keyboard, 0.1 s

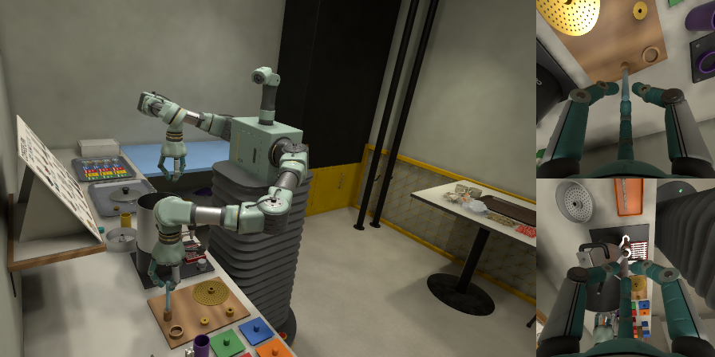R -309 485 1186, 0 100 0, 100 0 -4, 18, tips 0 -17 146, 14 8 146, -14 9 146. L -218 667 804, 0 100 -1, 65 0 -76, 22, tips 0 19 147, 17 -10 147, -17 -9 146. Base. Camera 1573, 4 35 94, 99 -12 0

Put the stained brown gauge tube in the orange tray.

R> a1 f13 w1 x1
